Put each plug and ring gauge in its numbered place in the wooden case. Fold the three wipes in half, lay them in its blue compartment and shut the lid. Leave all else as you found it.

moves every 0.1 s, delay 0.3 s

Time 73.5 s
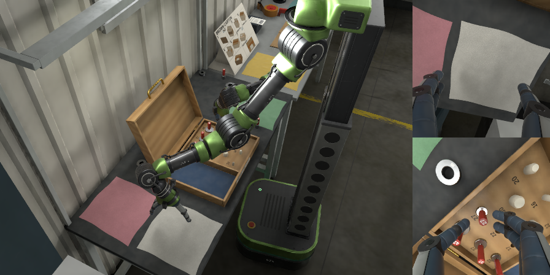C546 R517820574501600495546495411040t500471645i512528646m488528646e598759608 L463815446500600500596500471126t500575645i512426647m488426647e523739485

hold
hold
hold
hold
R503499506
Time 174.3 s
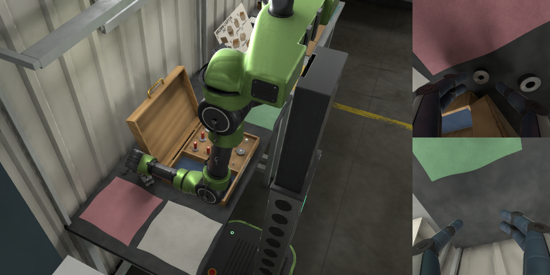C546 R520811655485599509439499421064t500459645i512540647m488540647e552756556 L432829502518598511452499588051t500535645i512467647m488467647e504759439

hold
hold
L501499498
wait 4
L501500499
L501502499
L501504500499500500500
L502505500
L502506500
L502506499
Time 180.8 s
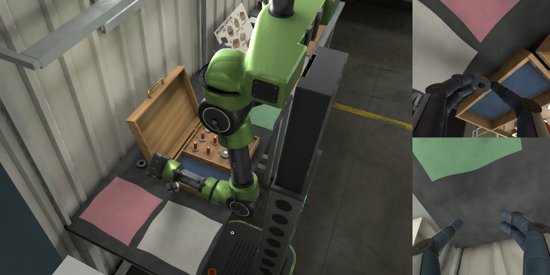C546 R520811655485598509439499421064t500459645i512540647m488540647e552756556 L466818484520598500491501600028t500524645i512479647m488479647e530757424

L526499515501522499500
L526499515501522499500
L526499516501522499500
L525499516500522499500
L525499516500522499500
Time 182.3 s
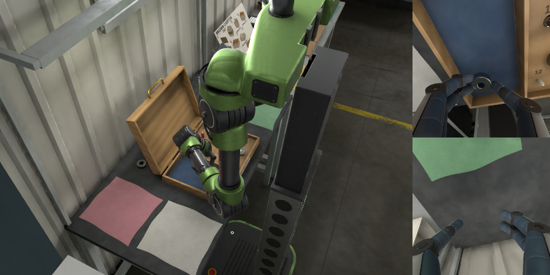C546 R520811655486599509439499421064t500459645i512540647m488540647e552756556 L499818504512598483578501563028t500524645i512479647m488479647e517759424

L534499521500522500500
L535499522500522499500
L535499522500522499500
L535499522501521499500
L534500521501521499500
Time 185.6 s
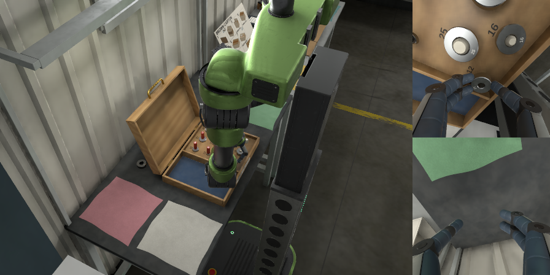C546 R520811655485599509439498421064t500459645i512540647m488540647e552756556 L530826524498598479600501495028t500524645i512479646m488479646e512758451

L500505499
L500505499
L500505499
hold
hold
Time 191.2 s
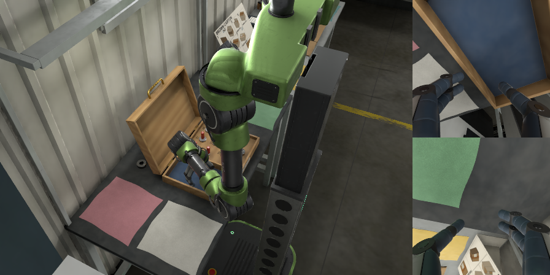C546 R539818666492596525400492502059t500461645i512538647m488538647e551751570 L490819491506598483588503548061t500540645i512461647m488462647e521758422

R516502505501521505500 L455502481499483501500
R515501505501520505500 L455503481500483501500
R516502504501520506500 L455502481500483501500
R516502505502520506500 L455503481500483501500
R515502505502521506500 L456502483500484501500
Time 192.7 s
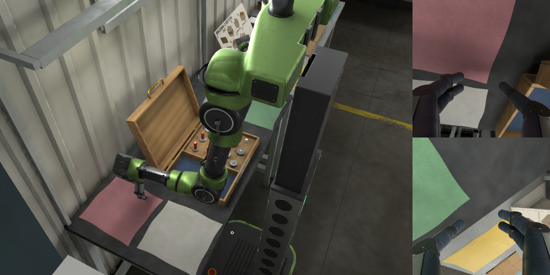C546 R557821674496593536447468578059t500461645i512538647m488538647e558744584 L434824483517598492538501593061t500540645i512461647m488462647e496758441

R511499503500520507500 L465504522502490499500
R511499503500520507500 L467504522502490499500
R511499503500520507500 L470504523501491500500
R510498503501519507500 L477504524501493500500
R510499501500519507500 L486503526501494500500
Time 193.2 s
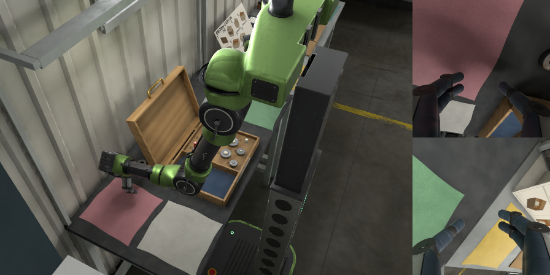C546 R561821676497593537473464589059t500461645i512538647m488538647e561742587 L420826492520598496525499597061t500540645i512461647m488462647e483754446

R509499500500518508500 L497503528
R509499500500518508500 L505502530
R508498499500518507500 L510502531
R508498499500518507500 L513502531
R507498499500517507500 L514503531
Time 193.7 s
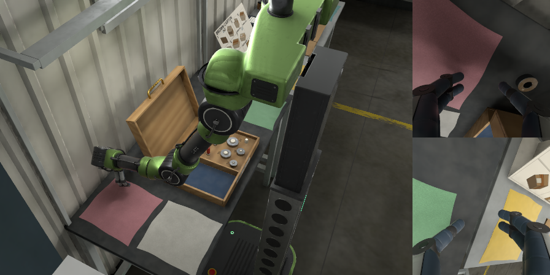C546 R565821678498593537503463593059t500461645i512538647m488538647e564740590 L411828503522598499515497599061t500540645i512461647m488462647e473749452

R507499499500517507500 L513503531
R507499498500516507500 L512502529
R506499498500514506500 L511502525
R505499498500511505500 L509501518
R503499498500507503500 L506500512
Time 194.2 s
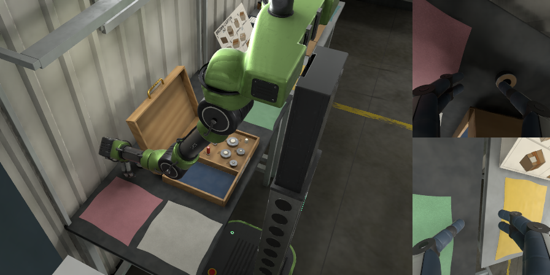C546 R569821678498593537533465588059t500461645i512538647m488538647e568741589 L417829518521598499515497599061t500540645i512461647m488462647e472747459

R502499498500504502500 L503499506
hold
hold
hold
hold
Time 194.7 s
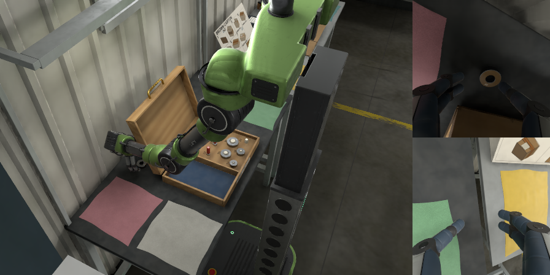C546 R570821678498593537545467583059t500461645i512538647m488538647e569741588 L419830525521598499515497599061t500540645i512461647m488462647e472747462

hold
R500498498
R500498497
hold
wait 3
L501500500
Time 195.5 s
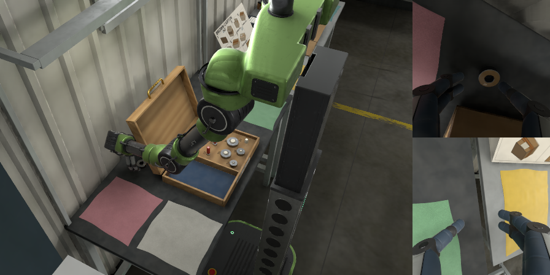C546 R570821678498593537546468583059t500461645i512538647m488538647e569741588 L419830525521598500515497599061t500540645i512461647m488462647e472747462

hold
R500498499 L501501501
L502502502
L502503503
L503503503
L503503504
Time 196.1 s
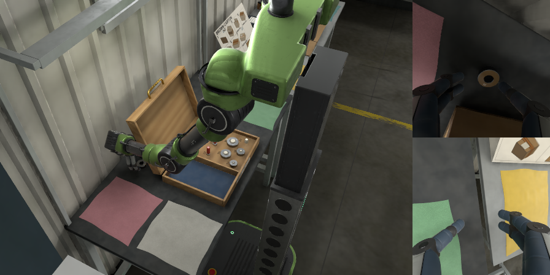C546 R570821678498593537546468583059t500461645i512538647m488538647e569741588 L420830526521598500515497599061t500540645i512461647m488462647e472746462

L503504504
L503504504
L503503504500499501500
L503504503
L502504502
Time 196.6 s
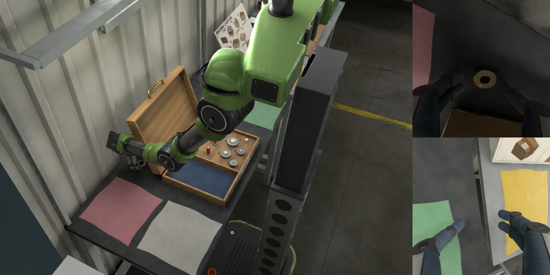C546 R570821678498593537546468583059t500461645i512538647m488538647e569741588 L420832528521598500514497599061t500540645i512461647m488462647e471746463

L502505501500500500500
L501505501
L501506500
L500506499
L501505499
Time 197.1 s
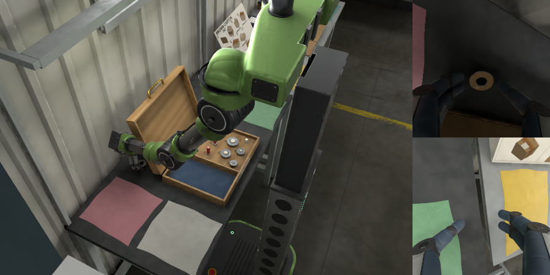C546 R570821678498593537546468583059t500461645i512538647m488538647e569741588 L421834530521598499514498599061t500540645i512461647m488462647e471745465

L501503499
L501502499
hold
L500499498
hold
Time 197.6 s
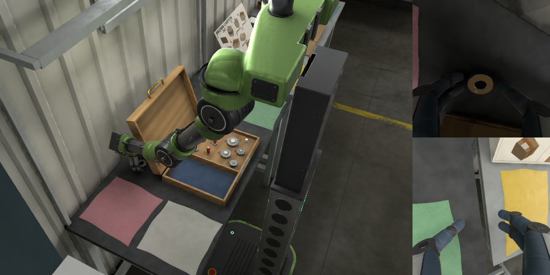C546 R570821678498593537546468583059t500461645i512538647m488538647e569741588 L421836530521598499514498599061t500540645i512461646m488462647e469743466

hold
hold
L501499499
hold
Lt500495500i500505500m500505500
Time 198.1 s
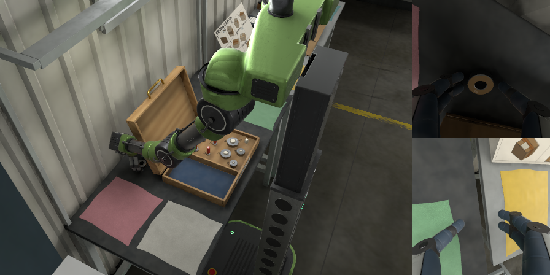C546 R570821678498593537546468583059t500461645i512538647m488538647e569741588 L421836530521598499514498599061t500540645i512461646m488462647e469743466

hold
Lt500495500m500505500
Lt500495500i500505500m500505500
Lt500495500i500505500m500505500
Lt500495500i500505500m500505500
Lt500495500i500505500m500506500
Lt500495500i500505500m500506500
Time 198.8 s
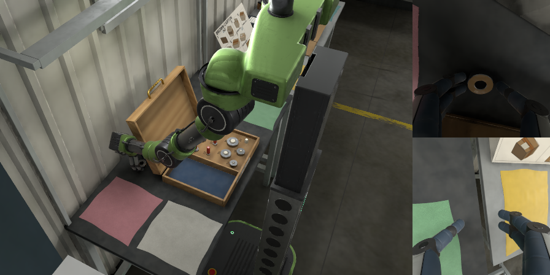C546 R570821678498593537546468583059t500461645i512538647m488538647e569741588 L421836530521598499514498599051t500534645i512465647m488467647e470744466

Lt500498500i500505500m500506500
Lt500501500i500505500m500500499
Lt500496499i500503499m500504499
Lt500490498i500506499m500508498
Lt500485495i500509497m500511497
Lt500486496
Li500510497m500511497
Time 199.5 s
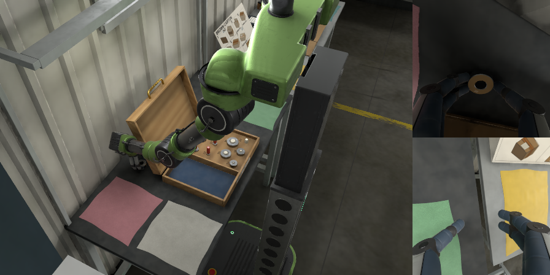C546 R570821678498593537546468583059t500461645i512538647m488538647e569741588 L421836530521598499514498599040t500529646i512472647m488473647e470744466

L500499498500500500500m500512497
hold
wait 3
L500498498
L500496496
L499495495
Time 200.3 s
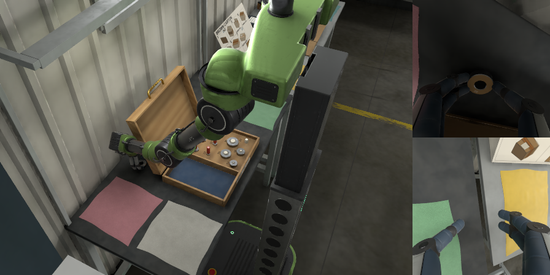C546 R570821678498593537546468583059t500461645i512538647m488538647e569741588 L421836530521598499514498599038t500527645i512472646m488473647e469743466

L498493492
L497493489
L494492484
L492492480
L489492474
L488492470
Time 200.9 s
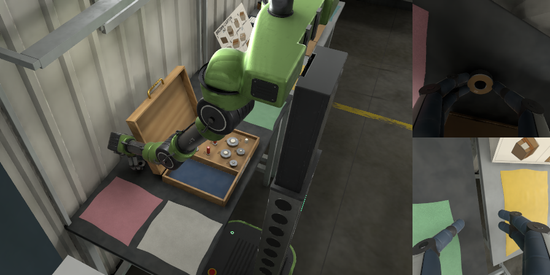C546 R570821678498593537546468583059t500461645i512538647m488538647e569741588 L420835528521598499514498599038t500527645i512472646m488473647e470745464

L487493468
L486492467
L486493467
L488492466
L494492467500501500500
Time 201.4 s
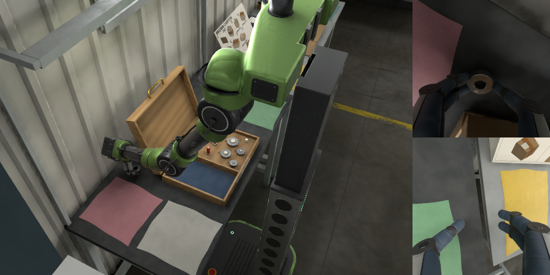C546 R570821678498593537546468583059t500461645i512538647m488538647e569741588 L416832518521598500514498599038t500527645i512472646m488473647e471747459

L502492466500502500500
L515492466499503500500
L526491466499505500500
L536491465500506500500
L541491465500507500500
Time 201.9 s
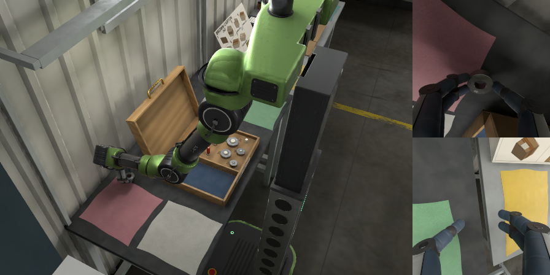C546 R570821678498593537546468583059t500461645i512538647m488538647e569741588 L412829503521598499515497599038t500527645i512472646m488473647e475751451

L544491465500507499500
L545491465500507499500
L546491466499507499500
L546492469499507500500
L548492476500510500500
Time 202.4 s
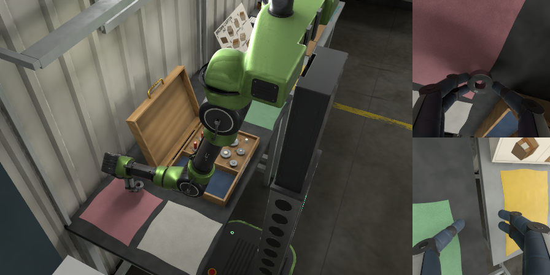C546 R570821678498593537546468583059t500461645i512538647m488538647e569741588 L428825488520598497524498597038t500527645i512472646m488473647e494758441

L549493485500512499500
L551494497500515499500
L552495507500518499500
L553496514500520499500
L554497517500521499500
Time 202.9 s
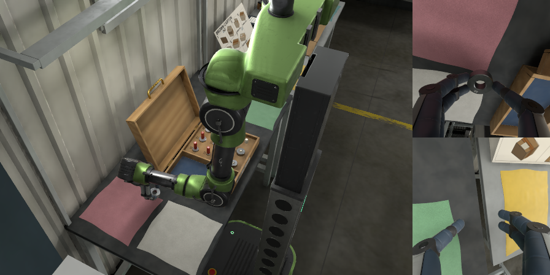C546 R570821678498593537546468583059t500461645i512538647m488538647e569741588 L445822478519598495535498594038t500527645i512472646m488473647e509759436

L554497518500521499500
L554497518500521500500
L554496518500521500500
L554497518500520499500
L553496519501520499500
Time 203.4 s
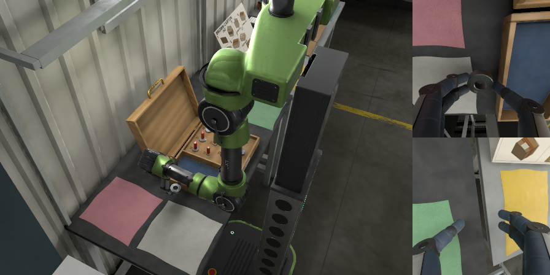C546 R570821678498593537546468583059t500461645i512538647m488538647e569741588 L470821485517598488562498578038t500527645i512472646m488473647e521759428

L553497520501520499500
L551497523501520499500
L549497527501519499500
L545497532501517499500
L543498537501516499500
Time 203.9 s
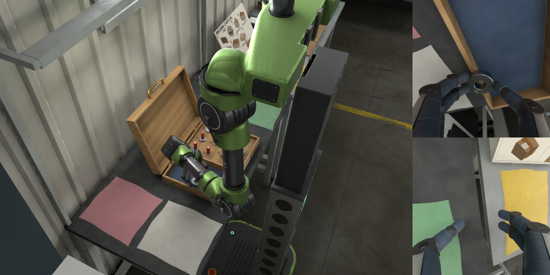C546 R570821678498593537546468583059t500461645i512538647m488538647e569741588 L490820492513598484581499558038t500527645i512472646m488473647e521758422

L541498540500515499500
L540498542500514499500
L539498543501514499500
L539498543501514499500
L539498543501514499500
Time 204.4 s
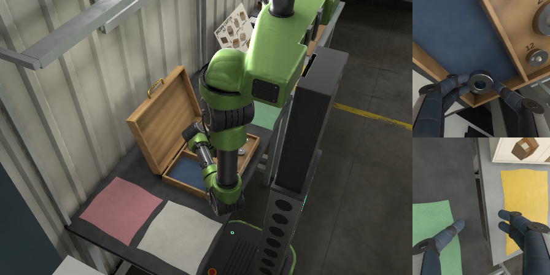C546 R570821678498593537546468583059t500461645i512538647m488538647e569741588 L511819507508598480594499533038t500527645i512472646m488473647e513759431

L538498543500514499500
L537498544500512499500
L535498545501510499500
L534498546501507500500
L532498547501505500500
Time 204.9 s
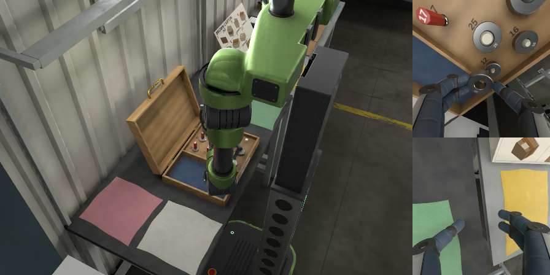C546 R570821678498593537546468583059t500461645i512538647m488538647e569741588 L525819524505598479599499515038t500527645i512472646m488473647e511759446

L530499547
L529499547501502499500
L526501543501502499500
L523502538
L517505528501501500500
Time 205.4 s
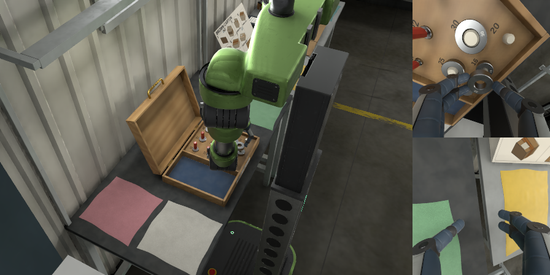C546 R570821678498593537546468583059t500461645i512538647m488538647e569742588 L539819544502598479600499504038t500527645i512472646m488473647e514753469

L512507519
L507507509
L503505503
L501503500
hold
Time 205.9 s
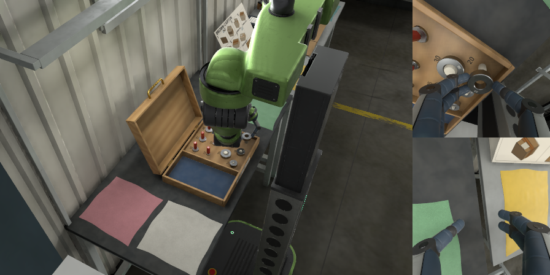C546 R570821678498593537546468583059t500461645i512538647m488538647e569742588 L548821559502598479600498502038t500527645i512472646m488473647e518743487

hold
hold
hold
L500501499
L500503499
L500504499
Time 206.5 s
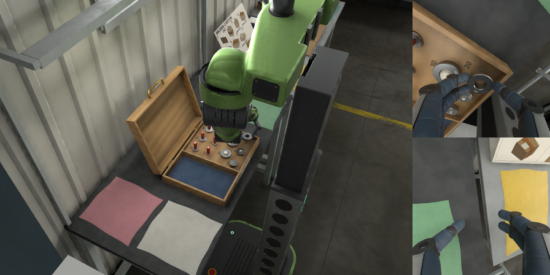C546 R570821678498593537546468583059t500461645i512538647m488538647e569742588 L549823560502598479600498502038t500527645i512472646m488473647e519742489

L500504499
L500504499
L500505498
L500505498
L500505498
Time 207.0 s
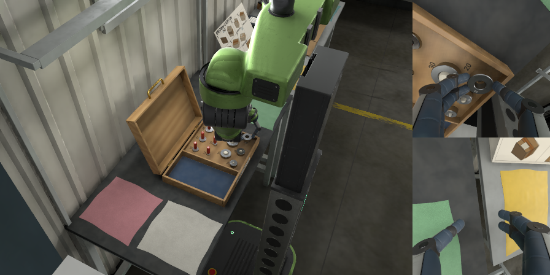C546 R570821678498593537546468583059t500461645i512538647m488538647e569742588 L549824560503598479600498502038t500527645i512472646m488473647e519741490

L500505499
L500505499
L500504499
L501504499
L501504499
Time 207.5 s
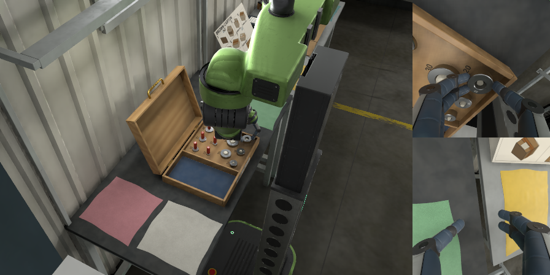C546 R570821678498593537546468583059t500461645i512538647m488538647e569742588 L548827560502598479600498502038t500527645i512472646m488473647e519740491

L501504499
L500503499
hold
hold
hold
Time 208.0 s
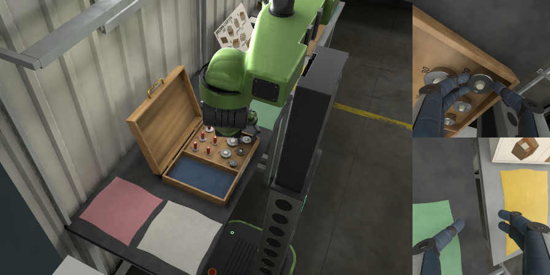C546 R570821678498593537546468583059t500461645i512538647m488538647e569742588 L548829560502598479600498502038t500527645i512472646m488473647e519739493

Lt500491498i500508498m500509498
Lt500497499i500503499m500503499
Lt500501500i500499500m500499500
Lt500502500i500498500m500498500
Lt500503500i500497500m500497500
L501499498t500503500i500496500m500496500
Li500497500
Li500499500
Lm500498500
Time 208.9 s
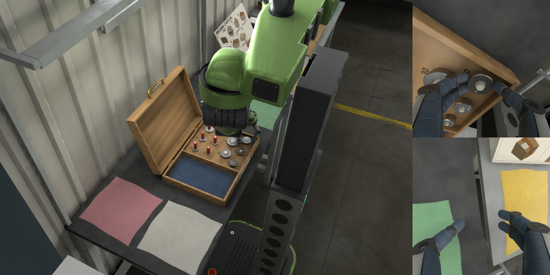C546 R570821678498593537546468583059t500461645i512538647m488538647e569742588 L548830561502598479600498502043t500530645i512470646m488471647e519738494

L500496498m500498500
L500492498
L500485498m500497500
L500479498t500501500m500499500
L500474498t500502500
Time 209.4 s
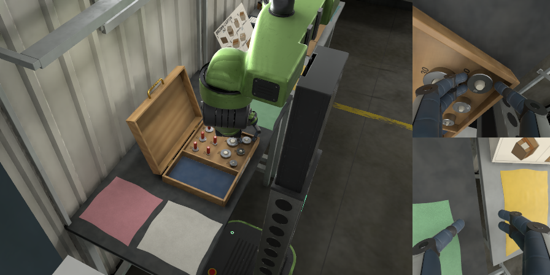C546 R570821678498593537546468583059t500461645i512538647m488538647e569742588 L549829560502598479600498502047t500532645i512467646m488468647e519739493

L500473498
L500478498
L500484499i500499500
hold
hold
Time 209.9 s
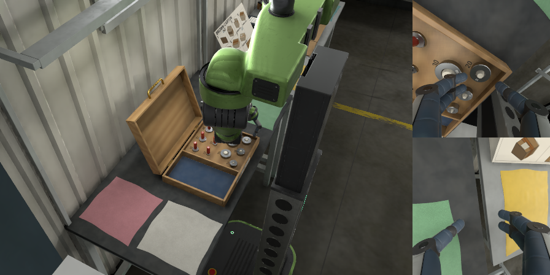C546 R570821678498593537546468583059t500461645i512538647m488538647e569742588 L548819560503598480600498502049t500534645i512468646m488467647e518743488

L501498498
hold
hold
hold
B499504500
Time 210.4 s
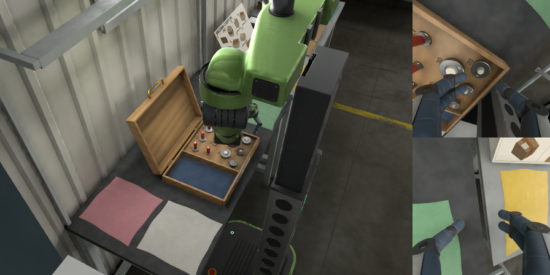C546 R570821678498593537546468583059t500461645i512538647m488538647e569742588 L548817560502598479600498502050t500534645i512467646m488467647e518743488

B498516500
B495532500
B493544500
B492549500
B493547500
